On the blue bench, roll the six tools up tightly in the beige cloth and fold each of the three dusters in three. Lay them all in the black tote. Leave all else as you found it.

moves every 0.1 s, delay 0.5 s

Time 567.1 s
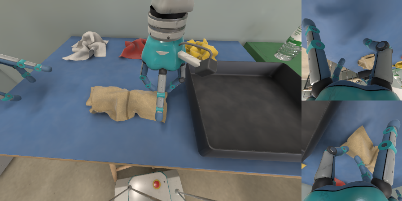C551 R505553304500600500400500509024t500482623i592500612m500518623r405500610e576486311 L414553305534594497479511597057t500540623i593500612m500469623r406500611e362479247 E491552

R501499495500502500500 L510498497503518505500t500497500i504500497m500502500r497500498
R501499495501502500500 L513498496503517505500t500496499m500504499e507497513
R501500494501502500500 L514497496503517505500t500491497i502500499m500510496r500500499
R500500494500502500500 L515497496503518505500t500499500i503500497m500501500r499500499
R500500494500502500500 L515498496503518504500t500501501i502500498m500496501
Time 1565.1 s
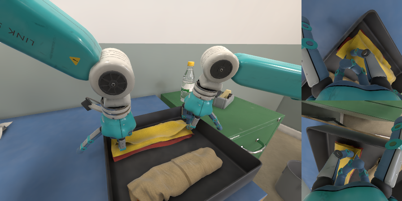C526 R532563331489597523483521404000t500498619i598500606m500509624r517500579e607521300 L477563311489597522459476588005t500508620i598500607m500489623r517500579e435468266 E474526

Lt500507500m500495500
Lt500507500m500495501
Lt500505499
Lt500502499
Lt500499498
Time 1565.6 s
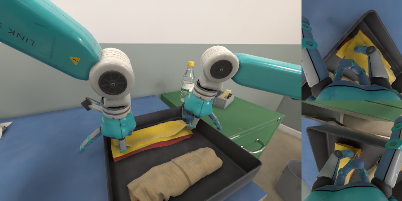C526 R532563331489597523483521404000t500498619i598500606m500509624r517500579e607520300 L477563311489597522459476588021t500518622i598500607m500484623r517500579e435468266 E474526

Lt500499500m500499500
Lt500502502
Rt500493502m500504500 Lt500504503
Lt500504502
Rt500493501
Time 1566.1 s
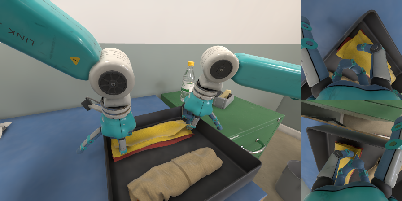C526 R532563331489597523483521404000t500498619i598500606m500509624r517500579e607520300 L477563311489597522459476588031t500524621i598500607m500479624r517500579e435468266 E474526

Rt500493501m500504500
Rt500493501m500504500
Rt500493501m500504500
Rt500493501m500504500
Rt500493500m500504500
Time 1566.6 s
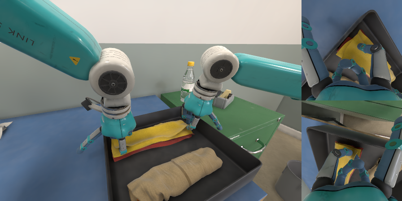C526 R532563331489597523483521404007t500491621i598500606m500512623r517500579e607520300 L477563311489597522459476588036t500528623i598500607m500479624r517500579e435468266 E474526

Rt500493500m500504500
Rt500493500
Rt500496499
Rt500499499
hold
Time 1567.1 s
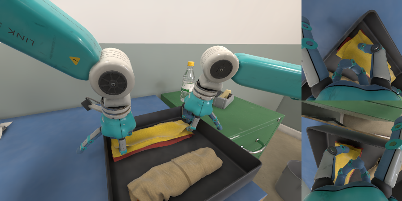C526 R532563331489597523483521404023t500481622i598500606m500517623r517500579e607520300 L477563311489597522459476588036t500528623i598500607m500478624r517500579e435468266 E474526

R501499498t500499501
R502498496t500496502 L501498496
R503497495t500497502 L503498493
R503494493 L504496490
R504491492 L505495488e505492500
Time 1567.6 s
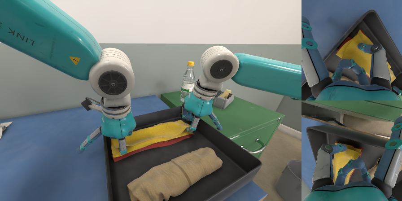C526 R532563331489597523483521404031t500475621i598500606m500520623r517500579e607520300 L477563311489597522459476588036t500528623i598500607m500478624r517500579e435468266 E474526

R503489494 L504491490
R502487496 L503488492
R500485499 L501486494
R499485500 L500486495
R499486501 L499484498
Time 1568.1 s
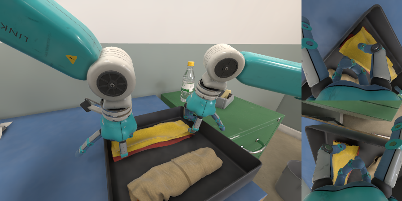C526 R534561328489597523483521404035t500472623i598500606m500520623r517500579e609520300 L479562307489597522459475588036t500528623i598500607m500478624r517500579e436465266 E474526

R499486501 L499484500
R498486501 L498485501
R498486501 L497485501
R498486501 L498485500
R498486501e499490506 L498485500
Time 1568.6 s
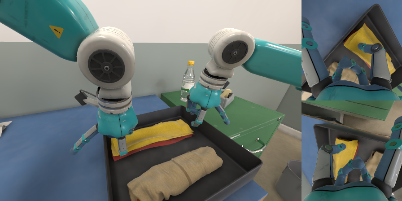C526 R534553328489597522483520404035t500472623i598500606m500520623r517500579e609517302 L479554305489597522459475588036t500528623i598500607m500478624r517500579e435458265 E474526

R499487501e501488506 L498486501
R499489500e501488506 L498488500
R499491500 L499490499
R499493500 L499492500
R500496500
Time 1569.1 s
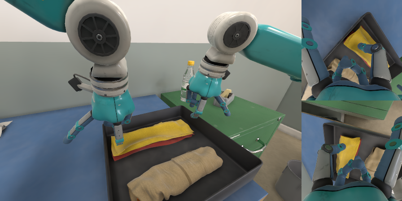C526 R533546329489597523482520404035t500472623i598500606m500520623r517500579e607513306 L478546305489597522459476588036t500528623i598500607m500478624r517500579e432453264 E474526

L500498500
hold
hold
E502500
E516498
